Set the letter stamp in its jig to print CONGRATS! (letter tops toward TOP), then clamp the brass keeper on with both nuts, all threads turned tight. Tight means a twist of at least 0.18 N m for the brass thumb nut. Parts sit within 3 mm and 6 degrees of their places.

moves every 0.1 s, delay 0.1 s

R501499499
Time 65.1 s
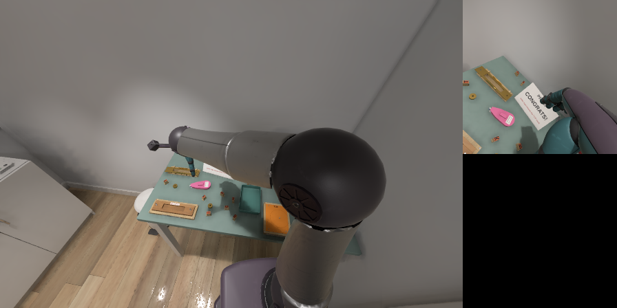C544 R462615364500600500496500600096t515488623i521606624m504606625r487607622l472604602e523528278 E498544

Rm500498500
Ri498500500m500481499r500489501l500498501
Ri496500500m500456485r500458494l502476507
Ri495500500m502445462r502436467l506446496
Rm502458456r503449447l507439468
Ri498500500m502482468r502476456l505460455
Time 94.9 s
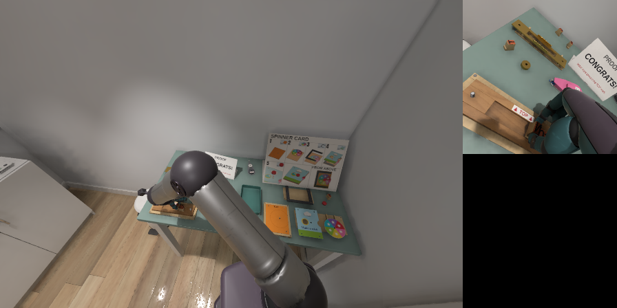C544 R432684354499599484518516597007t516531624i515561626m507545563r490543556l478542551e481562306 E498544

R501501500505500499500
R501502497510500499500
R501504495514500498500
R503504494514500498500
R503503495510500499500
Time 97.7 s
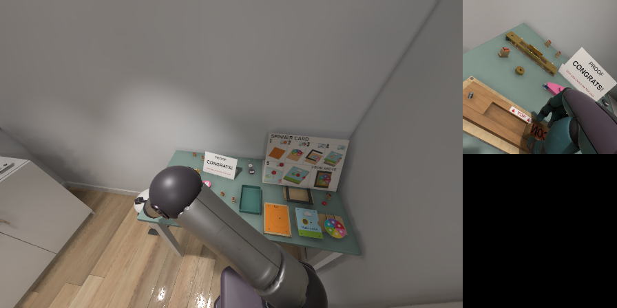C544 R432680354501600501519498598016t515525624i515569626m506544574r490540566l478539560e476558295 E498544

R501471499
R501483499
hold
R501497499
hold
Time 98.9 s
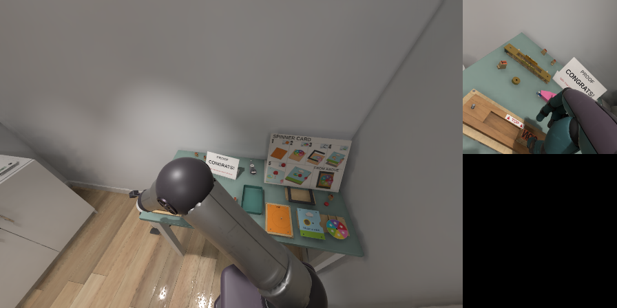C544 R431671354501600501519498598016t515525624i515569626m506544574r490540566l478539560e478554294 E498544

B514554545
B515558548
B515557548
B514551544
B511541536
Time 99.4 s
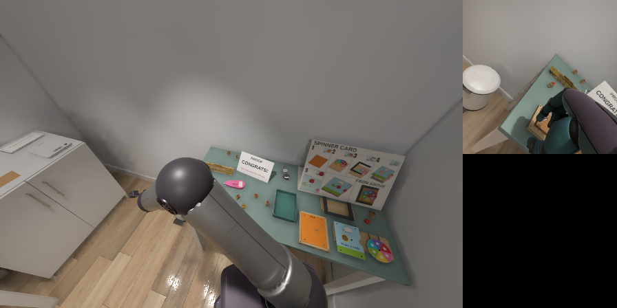C544 R432671353501600501519498598016t515525624i515569626m506544574r490540566l478539560e480554293 E498544

B508529525
B504515513
hold
hold
hold
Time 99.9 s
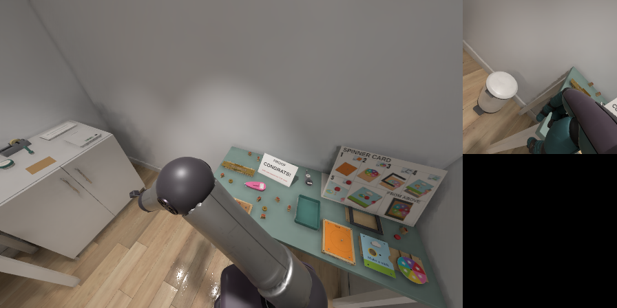C544 R433671353501600501519498598016t515525624i515569626m506544574r490540566l478539560e481554293 E498544

hold
hold
hold
hold
hold
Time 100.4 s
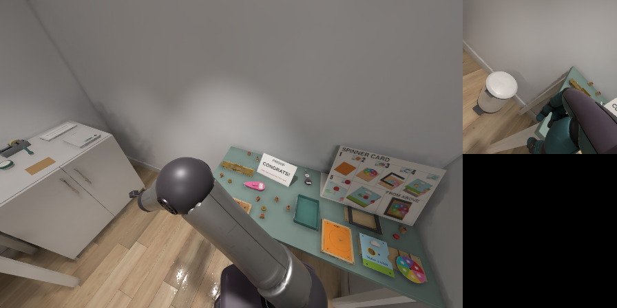C544 R432671354501600501519498598016t515525624i515569626m506544574r490540566l478539560e480554294 E498544

E488505
E461515
E428528
E404538
E398540
E414534
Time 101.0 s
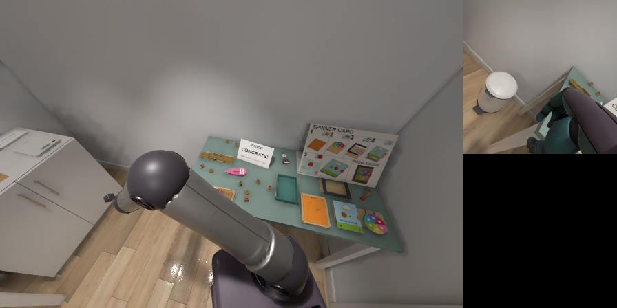C550 R401669332501600502491498600016t515525624i515569626m506544574r490540566l478539560e464552288 E482550

hold
hold
hold
hold
hold
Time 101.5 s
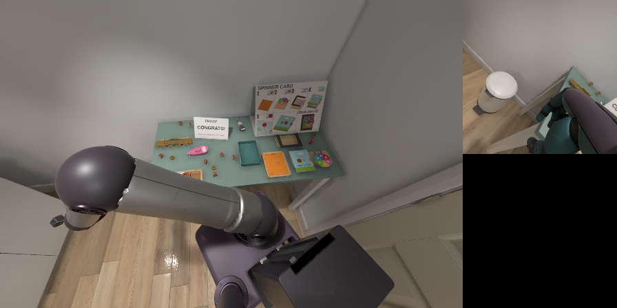C555 R380668308500600502467498595016t515525624i515569626m506544574r490540566l478539560e451551280 E468556

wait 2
R503498509500498499500
R506496520501496499500
R510492539501492498500
R514490554501489497500
R516488567502487496500
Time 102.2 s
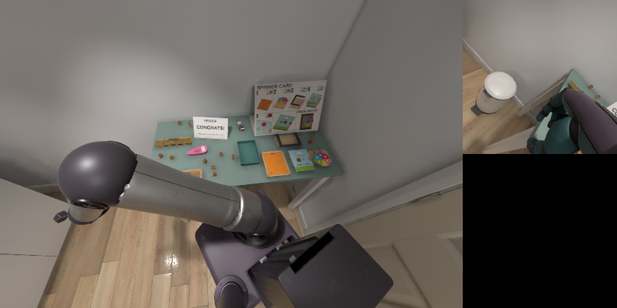C555 R382666316502600503462498592016t515525624i515569626m506544574r490540566l478539560e454548285 E468556

R518489573502485495500
R519490576503484495500
R520492577503484495500
R520493577503484495500
R519494577504484496500
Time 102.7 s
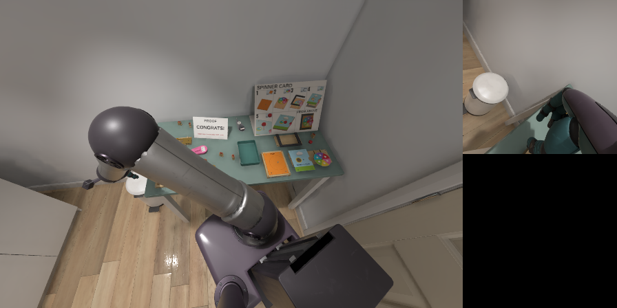C555 R389663347509599507442499581016t515525624i515569626m506544574r490540566l478539560e460546301 E468556

R519496577504484496500
R519498578504484496500
R520500578504484496500e527515563
R520501578504484497500e533520566
R520503577505484497500e538526567
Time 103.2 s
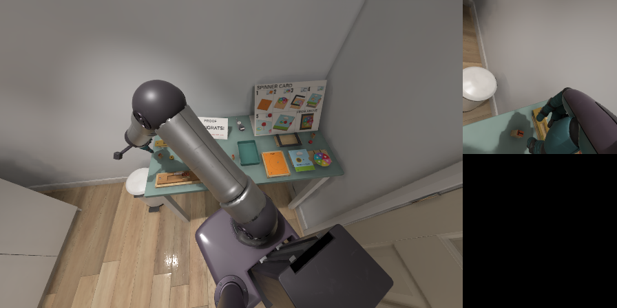C556 R397662381513598515424500565016t515525624i515569626m506544574r490540566l478539560e470550326 E468556

R520504577505484497500
R519506577505484497500
R520508577505484498500
R520510577505484498500
R520511576506484498500
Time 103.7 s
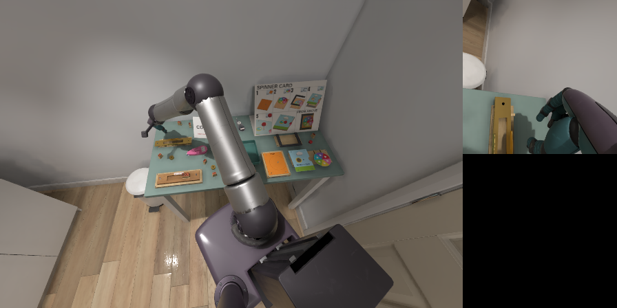C556 R404664414513596525411500546016t515525624i515569626m506544574r490540566l478539560e488569353 E468556

R519513572506485499500
R518516566505486499500
R516522552504489499500
R512525536503492499500
R507523519
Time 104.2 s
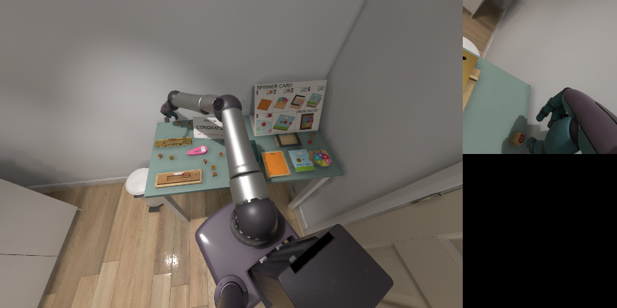C556 R411672442510594533404500527016t515525624i515569626m506544574r490540566l478539560e497597365 E468556

R503517507
R501510501501499500500
hold
R500500499
hold
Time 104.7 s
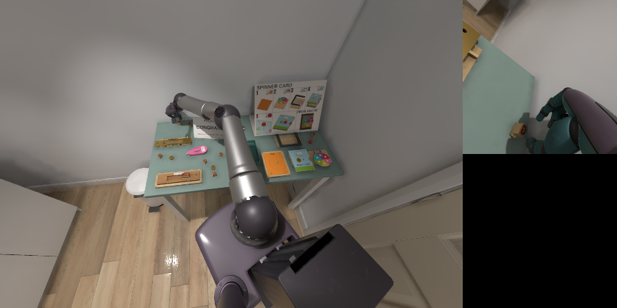C556 R413678446509593534403500525016t515525624i515569626m506544574r490540566l478539560e496602365 E468556

hold
hold
hold
R500498498
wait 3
R501503500
R502509500
